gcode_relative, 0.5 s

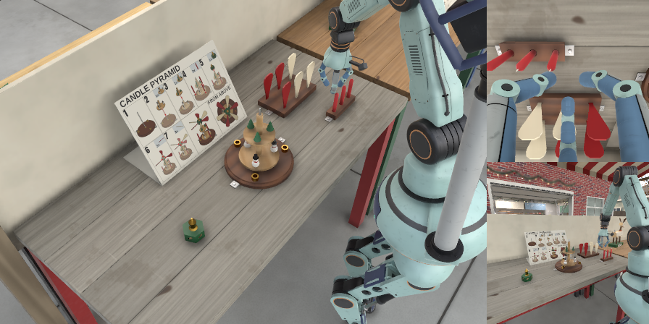R 294 -322 154, -1 0 -100, 76 65 0, 33, tips 0 -25 147, 21 12 147, -21 12 147. Base. Camera 159 954 1149, 23 -63 -74, -94 -33 -1

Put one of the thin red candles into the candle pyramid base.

G91 G1 X0.0 Y0.0 Z0.0 A0.0 B0.0 C0.0 S33.3
M100 (base) -5.8 -8.8 0.0
